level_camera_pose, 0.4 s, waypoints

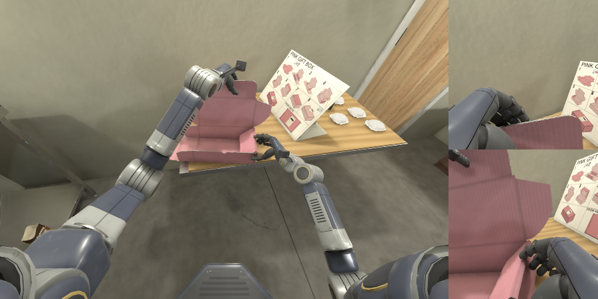R 132 526 466, -72 59 36, 24 -27 93, 78, tips 15 2 124, 27 98 125, 3 92 125, -12 88 122, -28 90 109. L 41 318 597, 49 77 41, 13 41 -91, 40, tips 15 -19 124, 21 -74 125, 4 -74 125, -12 -75 122, -28 -77 109. Base. Head 0 49. Camera 1366, 0 75 66, 100 0 0
R533631366428559536524473593078t500500500i500500500m500500500r500500500l500500500 L510579399549577541513541409040t500500500i500500500m500500500r500500500l500500500 B500500500 E500500

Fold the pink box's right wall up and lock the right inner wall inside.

R532630367439572534521473594074t500502500i494497500m501500500r500501500l500502500 L510580398549577541513540409040m501500500 E503500
